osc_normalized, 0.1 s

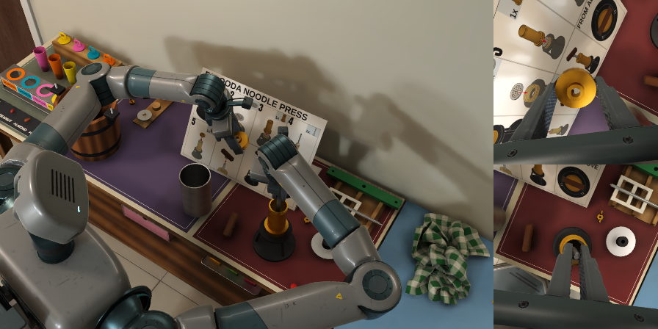R 590 -108 1023, 26 13 -96, 45 -90 0, 11. L 672 122 983, 35 -7 -94, -68 -71 -19, 58. Base. Camera -99 -612 2198, 46 42 -78, 69 -72 2

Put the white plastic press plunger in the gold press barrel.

[0.000, 0.001, -0.011, 0.000, 0.000, 0.000, 0.99, 0.000, 0.000, 0.000, 0.000, 0.000, 0.000, 0.25, 0.000, 0.000, 0.000]
